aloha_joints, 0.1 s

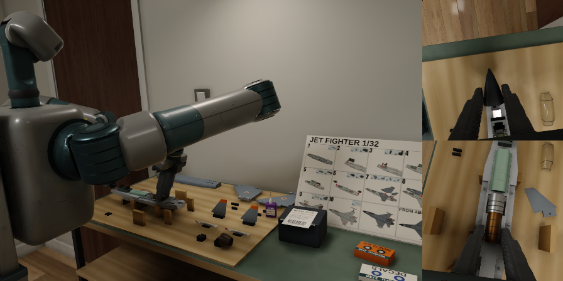R joints 101 26 -111 119 -89 49 1, 495 20 880, 0 38 -93, 100 0 0, 30. L joints 109 56 -117 125 -89 78 -24, 492 308 889, 0 6 -100, 100 0 0, 32. Torso joints 647. Base. Camera -350 -816 1315, 80 57 -20, 57 -82 -6
[1.902, 0.973, -2.039, 2.175, -1.553, 1.359, -0.410, 0.25, 1.766, 0.449, -1.935, 2.073, -1.558, 0.857, 0.017, 0.23, 0.647, 0.000, 0.000, 0.000]

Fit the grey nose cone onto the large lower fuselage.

[1.895, 0.959, -2.043, 2.169, -1.564, 1.363, -0.401, 0.22, 1.763, 0.448, -1.938, 2.072, -1.562, 0.856, 0.018, 0.23, 0.647, 0.000, 0.000, 0.000]
